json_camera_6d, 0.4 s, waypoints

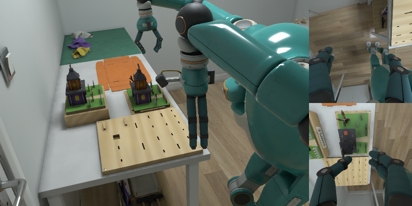R -21 -242 1249, 11 87 47, 96 -21 18, 40, tips 0 -29 145, 12 28 146, -12 28 147. L 94 47 650, 7 87 48, 1 -48 88, 126, tips 0 75 145, 12 -74 147, -12 -74 147. Base. Camera 631, -7 -88 -48
{"right": {"position": [-0.021, -0.242, 1.249], "rotation": [-0.262, -0.435, 0.862, 0.959, -0.215, 0.184], "gripper": 0.040, "thumb": [0.000, -0.029, 0.145], "index": [0.012, 0.028, 0.146], "middle": [-0.012, 0.028, 0.147]}, "left": {"position": [0.094, 0.047, 0.650], "rotation": [-0.997, 0.059, 0.043, 0.009, -0.483, 0.876], "gripper": 0.126, "thumb": [0.000, 0.075, 0.145], "index": [0.012, -0.074, 0.147], "middle": [-0.012, -0.074, 0.147]}, "base": [0.000, 0.000, 0.000]}

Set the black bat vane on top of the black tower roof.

{"right": {"position": [0.034, -0.263, 1.265], "rotation": [-0.251, -0.439, 0.863, 0.961, -0.221, 0.167], "gripper": 0.039, "thumb": [0.000, -0.029, 0.145], "index": [0.012, 0.027, 0.146], "middle": [-0.012, 0.028, 0.147]}, "left": {"position": [0.095, 0.047, 0.649], "rotation": [-0.997, 0.061, 0.044, 0.009, -0.480, 0.877], "gripper": 0.126, "thumb": [0.000, 0.075, 0.145], "index": [0.012, -0.074, 0.147], "middle": [-0.012, -0.074, 0.147]}, "base": [0.000, 0.000, 0.000]}
